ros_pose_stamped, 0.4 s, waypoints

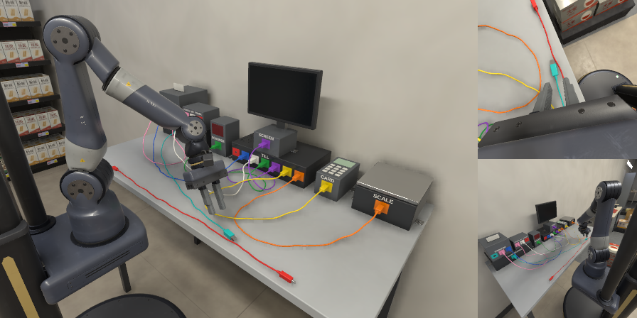R 273 -289 75, -5 -45 -89, -99 12 -1, 25. Base. Camera -183 -790 551, 66 61 -44, 67 -74 0
pose: {position: {x: 0.2725, y: -0.2891, z: 0.0751}, orientation: {x: 0.645, y: -0.728, z: 0.158, w: 0.173}}
gripper: {position: 0.0248}
base: {forward: 0.0000, left: 0.0000, turn_left: 0.000}

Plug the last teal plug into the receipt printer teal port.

pose: {position: {x: 0.2753, y: -0.3243, z: 0.0408}, orientation: {x: 0.623, y: -0.745, z: 0.154, w: 0.182}}
base: {forward: 0.0000, left: -0.0001, turn_left: 0.000}
